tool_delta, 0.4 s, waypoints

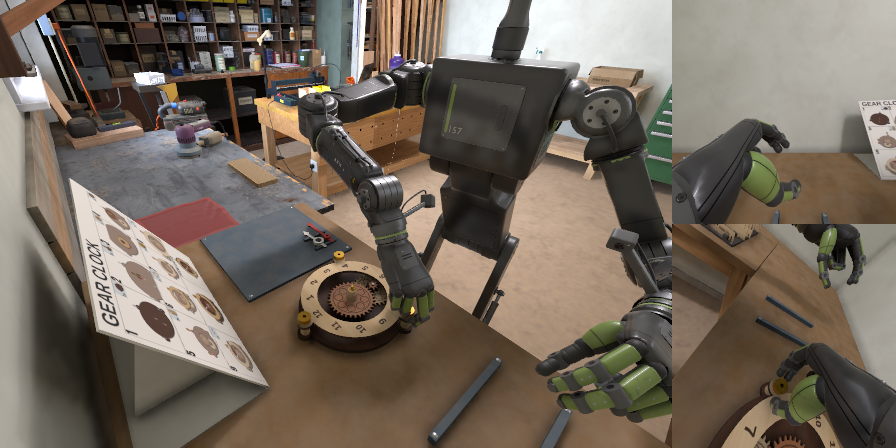R 143 454 411, 0 100 1, 46 1 -89, 31, tips 15 24 124, 23 70 126, 6 69 125, -10 40 66, -21 39 59. L 255 333 201, -81 58 -7, 35 58 74, 50, tips 15 -15 124, 23 -79 126, 6 -79 125, -10 -41 66, -21 -39 59. Base. Camera 1362, 1 54 84, 100 -2 0

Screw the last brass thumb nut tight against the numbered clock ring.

R500501499499500434495t501505500i500496500m500497500r500500499l500500500 L500500500500500500500t500500500i500500499m500500500r500500500l500500500
